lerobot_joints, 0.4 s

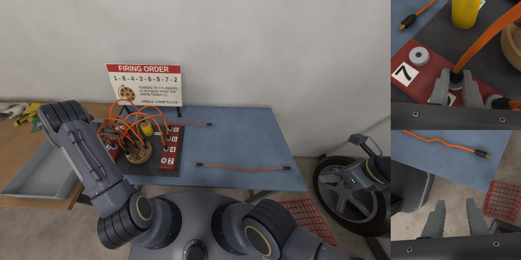R joints -33 -44 -46 113 -43 86 -36, 210 -447 243, 18 8 -98, 42 -91 0, 28. L joints 27 47 -44 72 59 86 -141, 458 485 80, 36 -61 -71, -87 -50 -1, 16. Torso joints 494. Base. Head 3 53. Camera 46 4 700, 60 3 -80, 5 -100 0
{"right_j1.pos": -32.9, "right_j2.pos": -43.7, "right_j3.pos": -45.7, "right_j4.pos": 113.2, "right_j5.pos": -43.1, "right_j6.pos": 86.1, "right_j7.pos": -36.0, "right_grip.pos": 26, "left_j1.pos": 27.4, "left_j2.pos": 47.3, "left_j3.pos": -44.0, "left_j4.pos": 72.2, "left_j5.pos": 59.0, "left_j6.pos": 86.1, "left_j7.pos": -140.9, "left_grip.pos": 15, "t1.pos": 494.1, "forward.pos": 0.0, "left.pos": 0.0, "turn_left.pos": 0.0, "pan.pos": 2.8, "tilt.pos": 52.8}

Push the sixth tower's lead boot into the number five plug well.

{"right_j1.pos": -32.9, "right_j2.pos": -43.7, "right_j3.pos": -45.8, "right_j4.pos": 113.3, "right_j5.pos": -43.1, "right_j6.pos": 86.0, "right_j7.pos": -36.0, "right_grip.pos": 26, "left_j1.pos": 26.7, "left_j2.pos": 47.7, "left_j3.pos": -45.5, "left_j4.pos": 72.3, "left_j5.pos": 60.2, "left_j6.pos": 86.4, "left_j7.pos": -140.9, "left_grip.pos": 26, "t1.pos": 494.6, "forward.pos": 0.0, "left.pos": 0.0, "turn_left.pos": 0.0, "pan.pos": 2.7, "tilt.pos": 52.7}
